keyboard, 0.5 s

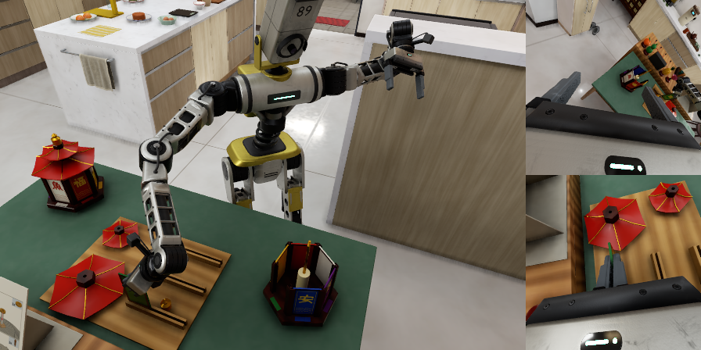R -325 802 537, -66 72 23, 33 0 94, 3. L 447 457 984, -2 59 -81, -92 -32 -21, 110. Base. Camera 953, 2 63 77, 100 -3 0

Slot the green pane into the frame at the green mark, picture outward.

R> d23 r48 s3 q18 x3
